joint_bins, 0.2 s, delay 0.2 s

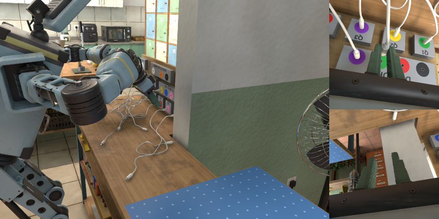R joints 119 75 -81 131 71 -80 57, 482 -330 234, 57 0 -82, 1 100 0, 28. L joints 109 49 -84 98 59 -70 54, 644 279 157, 57 1 -82, -3 100 0, 12. Torso joints 423. Base. Camera 65 -1217 568, 43 83 -35, 89 -45 3

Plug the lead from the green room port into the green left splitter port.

128 128 128 128 128 128 128 65 128 127 128 126 128 128 127 1 128 128 128 128
